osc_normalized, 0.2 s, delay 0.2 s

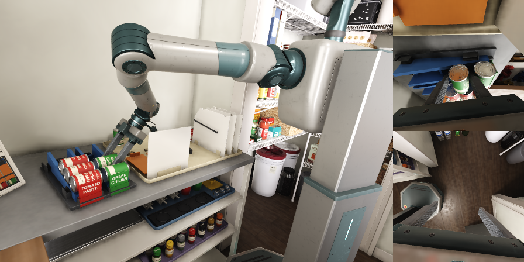R 278 -497 143, 0 0 -100, 0 -100 0, 128. L 304 722 78, -12 57 -81, -91 -39 -14, 61. Base. Camera -527 752 467, 87 -40 -29, -39 -92 10

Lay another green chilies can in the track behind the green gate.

[0.000, 0.000, 0.000, 0.000, 0.000, 0.000, -1.00, 0.045, -0.058, 0.209, -0.053, 0.000, -0.008, 0.04, 0.000, 0.000, 0.000]
